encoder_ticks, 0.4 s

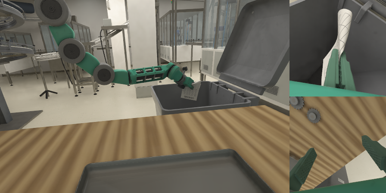R joints -32 25 83 11 107 164 171, 472 68 1138, -1 3 -100, -54 -84 -2, 104. L joints 104 14 18 59 148 47 12, -220 921 840, -39 69 -61, 87 49 0, 2. Torso joints 313. Camera 744 531 1157, -94 6 -33, 9 99 -6
1683,2328,2991,2175,3271,3916,3994,104,3227,2203,2256,2717,3736,2585,2187,2,313

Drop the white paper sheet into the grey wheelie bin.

1683,2328,2992,2175,3271,3916,3994,104,3228,2200,2260,2722,3738,2592,2180,42,313
